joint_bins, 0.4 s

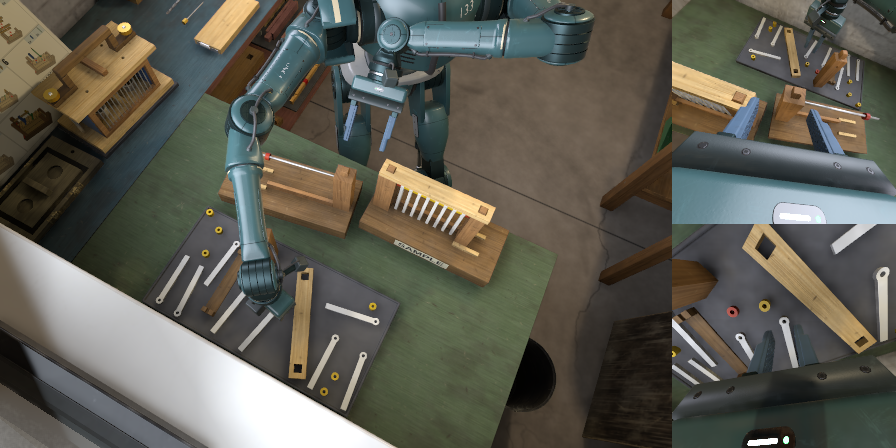R joints 96 44 -115 43 -71 79 -131, 583 -464 918, 1 1 -100, 79 61 1, 28. L joints 118 -11 -90 109 -115 78 -81, 327 -203 1101, 63 -40 -66, -52 -85 2, 68. Torso joints 383. Base. Camera 825 -390 1907, -37 10 -92, 22 98 1

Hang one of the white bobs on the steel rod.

125 127 129 126 128 126 127 65 128 128 128 128 128 128 128 157 128 128 128 128
